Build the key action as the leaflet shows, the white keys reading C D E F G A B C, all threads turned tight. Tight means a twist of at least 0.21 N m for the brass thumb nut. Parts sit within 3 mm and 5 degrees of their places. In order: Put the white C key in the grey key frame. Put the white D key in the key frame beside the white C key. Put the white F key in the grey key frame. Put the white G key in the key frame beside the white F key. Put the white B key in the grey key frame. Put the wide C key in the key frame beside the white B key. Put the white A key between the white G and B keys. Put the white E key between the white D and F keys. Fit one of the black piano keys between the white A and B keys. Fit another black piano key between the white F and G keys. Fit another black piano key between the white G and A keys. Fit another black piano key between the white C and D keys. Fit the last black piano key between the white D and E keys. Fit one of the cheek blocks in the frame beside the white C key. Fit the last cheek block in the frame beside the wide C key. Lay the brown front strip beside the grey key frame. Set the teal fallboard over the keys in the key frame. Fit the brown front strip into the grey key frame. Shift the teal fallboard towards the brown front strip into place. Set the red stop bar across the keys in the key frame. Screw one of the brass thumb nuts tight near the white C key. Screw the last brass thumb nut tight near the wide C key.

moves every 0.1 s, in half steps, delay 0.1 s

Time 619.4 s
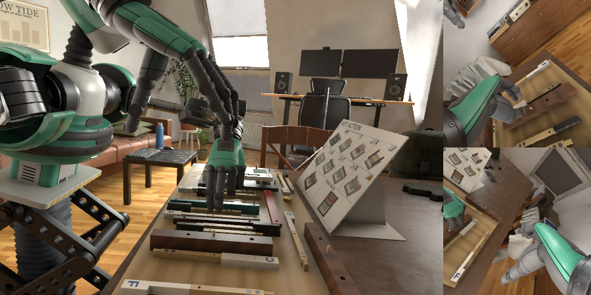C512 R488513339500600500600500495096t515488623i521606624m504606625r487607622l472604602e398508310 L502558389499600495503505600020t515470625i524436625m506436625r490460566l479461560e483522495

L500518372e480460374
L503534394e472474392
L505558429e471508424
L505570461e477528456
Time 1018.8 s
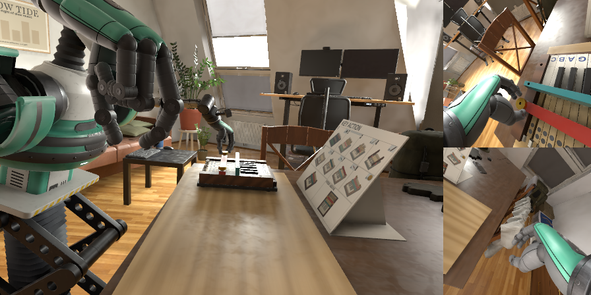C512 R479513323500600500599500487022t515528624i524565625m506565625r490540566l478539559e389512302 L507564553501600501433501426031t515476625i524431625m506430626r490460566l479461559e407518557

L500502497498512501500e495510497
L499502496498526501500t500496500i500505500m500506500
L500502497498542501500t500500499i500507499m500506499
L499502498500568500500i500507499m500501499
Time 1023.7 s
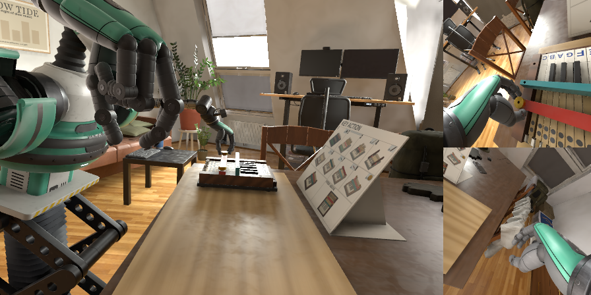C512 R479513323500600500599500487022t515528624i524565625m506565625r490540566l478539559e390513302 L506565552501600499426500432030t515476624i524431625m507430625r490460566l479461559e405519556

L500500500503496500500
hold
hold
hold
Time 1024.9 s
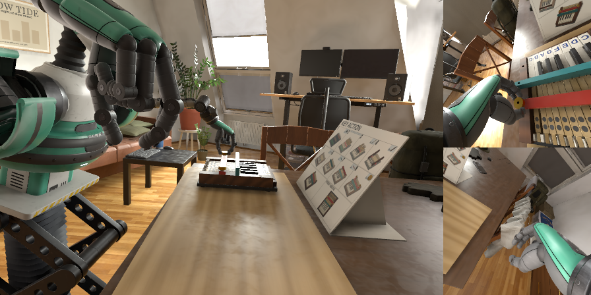C512 R479513323500600500599500487022t515528624i524565625m506565625r490540566l478539559e390512302 L507564552499600500404499472024t516473624i524435625m506434625r490460566l479461559e400520555

L498500504499606498500t500489497i499505498m500505498
L501498502499606498500t500492498i500507498m500505498r500500497l501500497e539508505
L501500502497608500500t500492498r500500497
L500498503497610500500r500500497l500500498
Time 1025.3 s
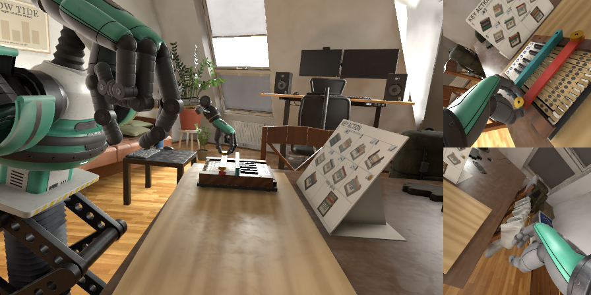C512 R479513323500600500599500487022t515528624i524565625m506565625r490540566l478539559e389512302 L506565552499600500410499543020t516470624i524434625m506435625r490460562l479461556e402521556

L498498501500612500500i499506499r500500497l500500498
L498498501500612500500l500500498
L500500500498612501500r500499497l500499498
L500500500498610501500
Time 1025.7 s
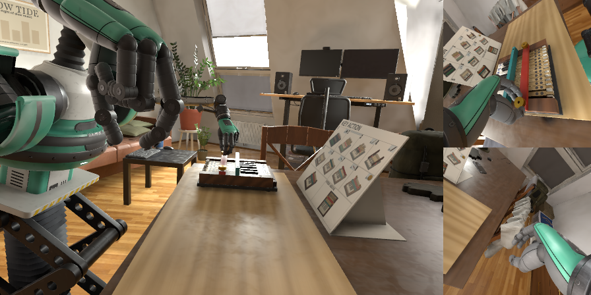C512 R479513323500600500599500487022t515528624i524565625m506565625r490540566l478539559e389512302 L507565552500600500465500594020t516470624i524434625m506435625r490460559l479460553e419516557

L500500500500610500500
L500500500500612500500r500499499l500499499
L500500500500612500500e590472466
L500502500501610502500
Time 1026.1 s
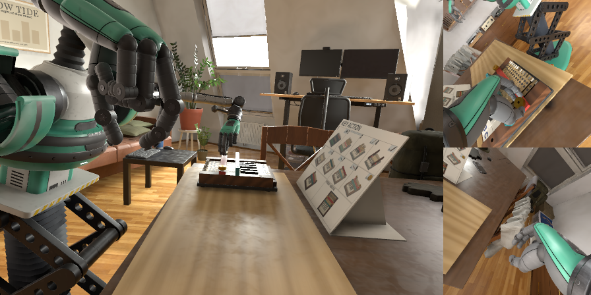C512 R479513323500600500599500487022t515528624i524565625m506565625r490540566l478539559e389512302 L507565552500600499540501592020t516470624i524435625m506435625r490459557l478459552e440509553

L500500500501596502500m500504499r499499499l500499499
L500502500501578502500
L500500500500550500500
hold
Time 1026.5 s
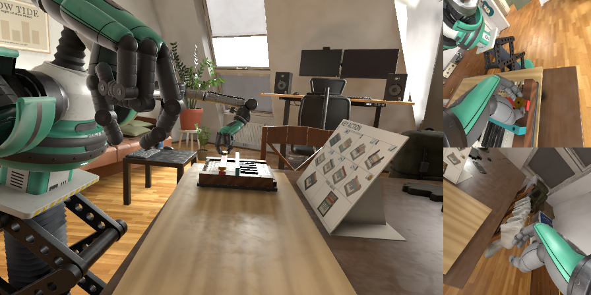C512 R479513323500600500599500487022t515528624i524565625m506565625r490540566l478539559e389512302 L507565552500600500586500551020t516471624i524435625m506436625r490458556l478458551e451506547

hold
hold
hold
L498500501500496500500t500496499i499503499m500502499
L498502501500490500500t500501500i500499500m500499500
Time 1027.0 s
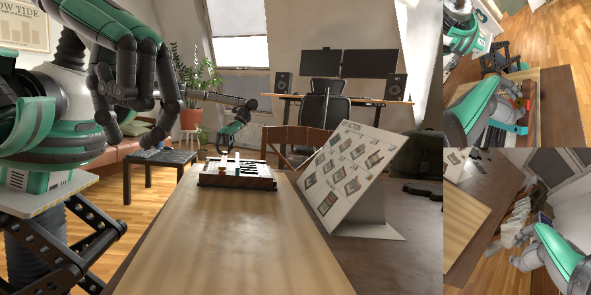C512 R479513323500600500599500487022t515528624i524565625m506565625r490540566l478539559e389512302 L507565552500600500588500548020t516471624i524435625m506436625r490458556l478458551e452505547

L498502501500474500500
L498500501500456500500t500501500i500498500m500498500e488498508
L498500501500432500500t500502500i500498500m500498500
L498498501502412499500i500498500m500498500
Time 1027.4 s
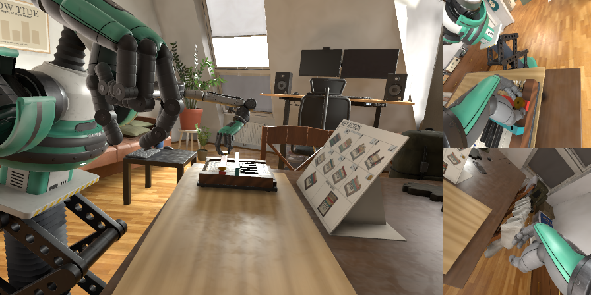C512 R479513323500600500599500487022t515528624i524565625m506565625r490540566l478539559e389512302 L507565552499600500575500566025t515473624i524433625m506434625r490458556l478458551e450506548

L497500503502398499500
L498496501499392498500i500499500m500498500r500500503l501502502
L498496501499390498500t500501500i500499500l501502503
L499496498499390498500r500500503
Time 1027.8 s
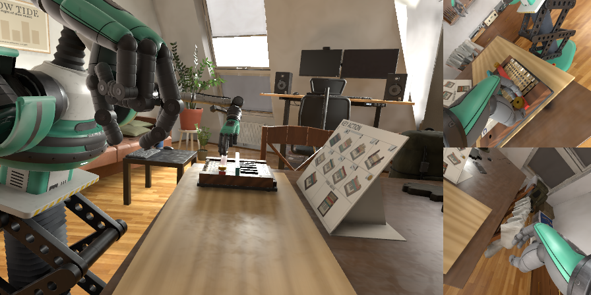C512 R479513323500600500599500487022t515528624i524565625m506565625r490540566l478539559e389512302 L507565552499600500515500599028t515474624i524431625m506431625r490458558l478459552e439509553

L499498498500388497500r500500503l501502503e387550517
L499498498500388497500l501502503
L499498498500388497500t500501500r500502504
L499498498500388497500l500500502
